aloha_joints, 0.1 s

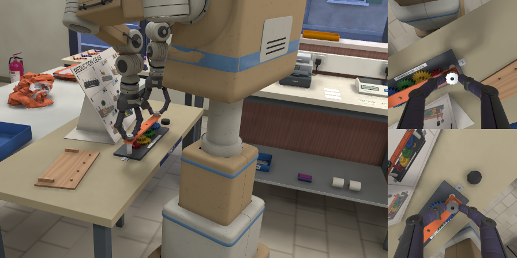R joints 80 14 -113 80 -63 -6 -77, 389 -165 82, 0 0 -100, -58 -81 0, 22, tips 0 -19 146, 0 20 146. L joints 80 -2 -117 87 -63 -9 83, 316 68 82, 0 0 -100, 11 99 0, 22, tips 0 19 146, 0 -19 146. Torso joints 614. Base. Camera -459 911 594, 49 -78 -39, -83 -55 7
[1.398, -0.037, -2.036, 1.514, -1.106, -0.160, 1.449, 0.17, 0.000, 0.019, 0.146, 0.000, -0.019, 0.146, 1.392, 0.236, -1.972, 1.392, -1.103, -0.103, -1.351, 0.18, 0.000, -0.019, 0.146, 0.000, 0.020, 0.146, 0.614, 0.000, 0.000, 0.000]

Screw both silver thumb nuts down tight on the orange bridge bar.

[1.453, -0.065, -2.124, 1.535, -1.023, -0.111, 1.000, 0.06, 0.000, 0.012, 0.144, 0.000, -0.010, 0.143, 1.338, 0.255, -1.865, 1.371, -1.178, -0.159, -0.912, 0.06, 0.000, -0.013, 0.144, 0.000, 0.010, 0.143, 0.614, 0.000, 0.000, 0.001]
